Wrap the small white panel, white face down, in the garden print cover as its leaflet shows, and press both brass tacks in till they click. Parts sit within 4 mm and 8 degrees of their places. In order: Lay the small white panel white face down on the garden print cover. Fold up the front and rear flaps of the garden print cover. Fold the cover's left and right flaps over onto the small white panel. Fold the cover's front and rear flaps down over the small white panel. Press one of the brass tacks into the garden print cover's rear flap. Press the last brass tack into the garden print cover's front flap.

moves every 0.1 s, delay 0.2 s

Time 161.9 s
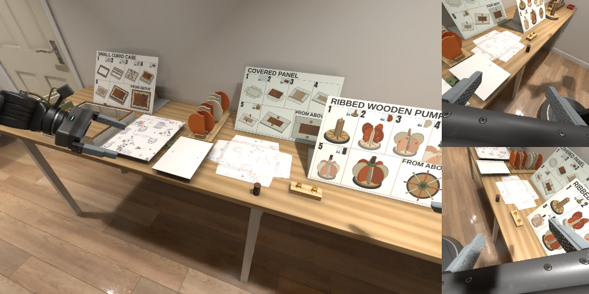C538 R594563313453558567553458574110e657554223 L428580363584550518516508402110e353561292

hold
B501500503
B504500509
B508500519
B512500529
L498501501 B517501538
R499500502 B520501546
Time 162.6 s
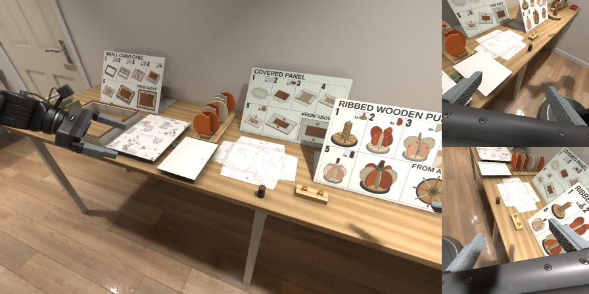C538 R593563314453557567553458574110e657554224 L428580363584551518516508402110e352561292

R499500502 B523501553
B526501559
R499500500 B529502565
L499500500 B531502572
B532502574
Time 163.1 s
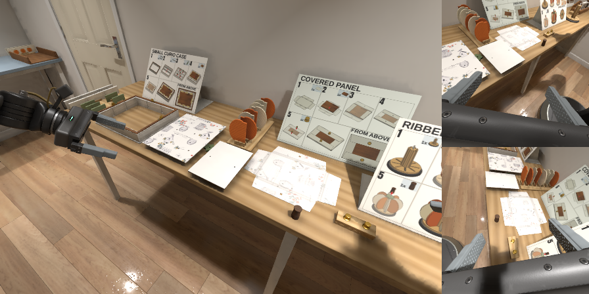C538 R593563314452558567553458574110e657554219 L428580363584551518516508402110e354561294

B534502577
L499500499 B535503580
R500500501 B535503582
B535503579
B534503576
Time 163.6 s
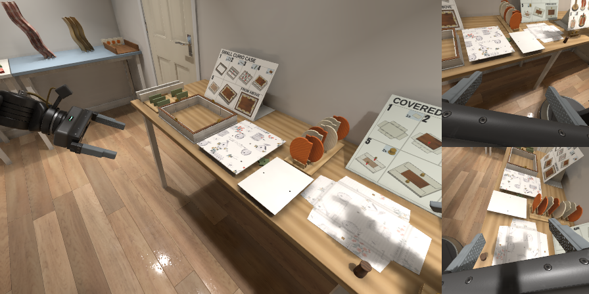C538 R593563314452558566553458574110e656554217 L428580363584551518516508402110e354561294

B533503574
B531502571
B529502565
B526502560
B523502554
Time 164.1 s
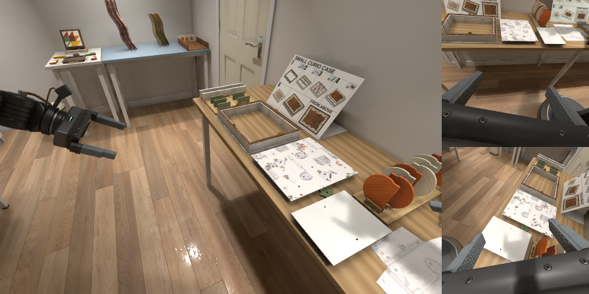C538 R593563314453558566553458574110e657555219 L428580363584550518516508402110e354561293

R500499498 L501500500 B520501545
B517501536
B513501528
L501499499 B508501521
B504501511
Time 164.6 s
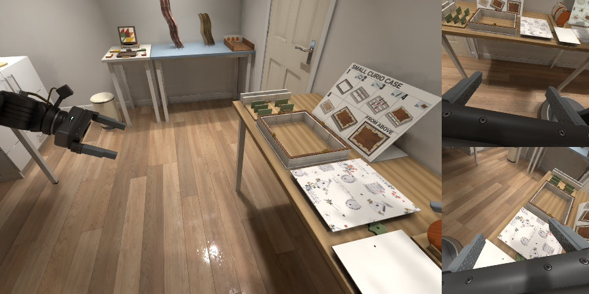C538 R593563314453558566553458574110e657554222 L428580363584550518516508402110e353561292

R501499497 L501498499 B501501502
B501501495
B501501488
B502501480
B503501473
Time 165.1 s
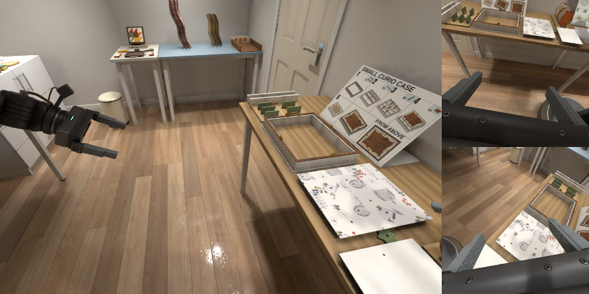C538 R594563313453558567553458574110e657554224 L428580363584550518516508402110e352561292

L501500500 B503501466
R501500499 B504500459
B505500453
L501500500 B505500447
B505500442
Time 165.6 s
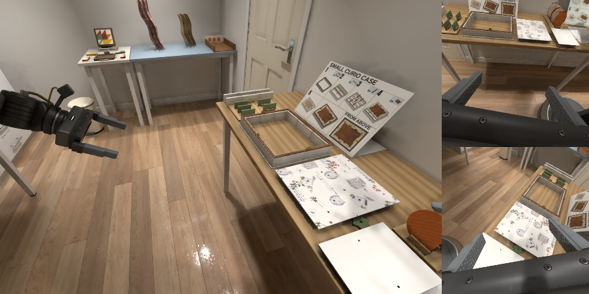C538 R594563313453558567553458574110e657553226 L429580363584550518516508402110e352561289

L501500500 B506500437
R501500499 B507500433
B508500429
B508500424
L501500500 B508500421
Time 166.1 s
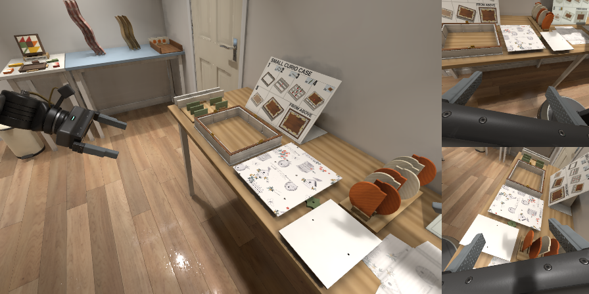C538 R594563313453558567553458574110e657553222 L429580364584550518516508402110e353562292

B508500419
B509500416
B509500414
B509500414
B509500413
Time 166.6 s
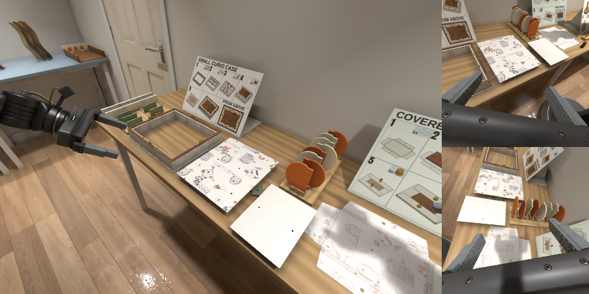C538 R594563313453558567553458574110e657553226 L429580364584550518516508402110e351562287

B509500415
B509500414
B508500416
B508500419
B508500422
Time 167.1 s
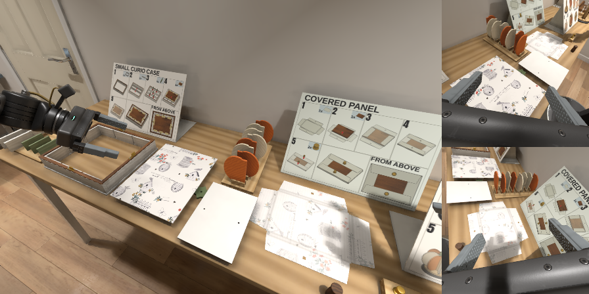C538 R594563313453558567553458574110e657553222 L429580363584550518516508402110e353562292

B508500425
B508500429
B507500434
B507500438
L499499499 B506501444
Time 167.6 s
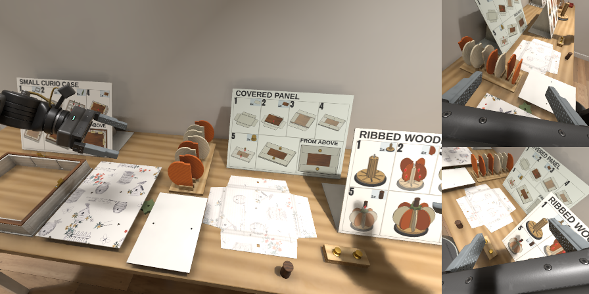C538 R594563313453558567553458574110e657553225 L429580363584551518516508402110e351562288

B505501450
B505501457
R499500500 B505501463
R499500501 L499500500 B504501469
B503501476
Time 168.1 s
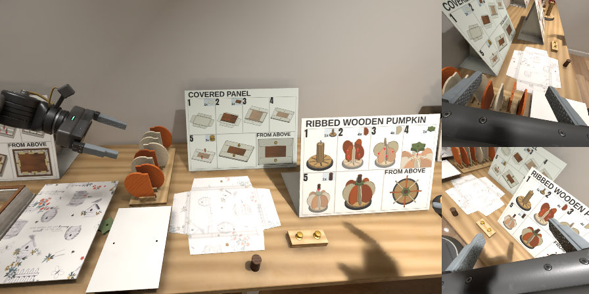C538 R594563313453558567553458574110e657553222 L429580363584551518516508402110e353562292

L499500499 B502501484
R499500500 L498500499 B501501491
hold
hold
L500500500
